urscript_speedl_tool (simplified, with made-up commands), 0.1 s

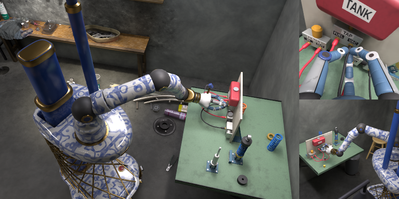R 412 1154 915, 96 28 -8, -12 12 -99, 4, tips 0 -11 147, 7 6 146, -8 5 147. Base. Camera 1923, 0 77 64, 100 0 0

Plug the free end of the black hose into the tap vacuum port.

speedl(in_tool([0.002, -0.001, 0.005, 0.00, 0.00, 0.00]), a=5)
rq_move(250)
set_thumb([0.000, -0.055, 0.010])
set_index([0.055, 0.030, 0.015])
set_middle([-0.055, 0.030, 0.015])
set_base([0.000, 0.000, 0.00])
